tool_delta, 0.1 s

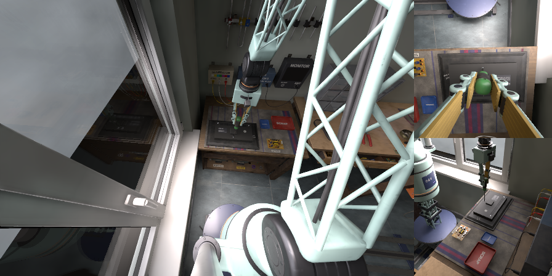R 188 637 534, -1 100 0, -97 0 26, 30. Camera 882, 0 84 54, 100 0 0

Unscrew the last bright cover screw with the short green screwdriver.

R501500502500500499470
